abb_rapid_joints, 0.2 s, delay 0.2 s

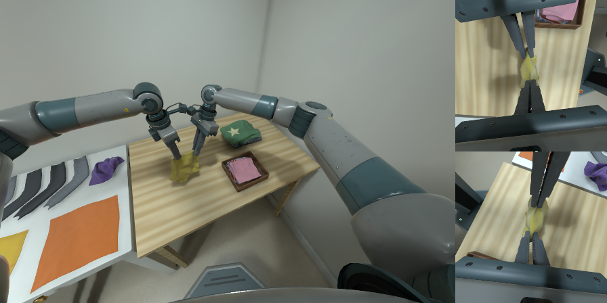R joints 81 13 -83 77 102 -79 -60, 615 82 159, -23 37 -90, 85 53 0, 8. L joints 89 38 -88 111 -92 87 15, 573 152 189, 4 -7 -100, -85 -53 0, 3. Torso joints 733. Base. Camera 136 -8 658, 68 -8 -73, -11 -99 0
T_ROB_R: MoveAbsJ [80.6,12.7,-82.6,77.0,102.1,-79.4,-60.2], vmax, fine, tool0;
T_ROB_R: g_MoveTo 8.1;
T_ROB_L: MoveAbsJ [89.1,38.4,-88.5,111.3,-91.8,86.7,14.9], vmax, fine, tool0;
T_ROB_L: g_MoveTo 2.9;
Set_torso [733.1];
Set_base [0.0,0.0,0.0];

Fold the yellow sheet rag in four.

T_ROB_R: MoveAbsJ [74.9,14.4,-76.8,72.8,109.4,-78.6,-68.4], vmax, fine, tool0;
T_ROB_R: g_MoveTo 5.7;
T_ROB_L: MoveAbsJ [92.4,32.2,-90.3,104.9,-86.7,95.3,14.6], vmax, fine, tool0;
T_ROB_L: g_MoveTo 3.3;
Set_base [-0.2,0.1,0.0];
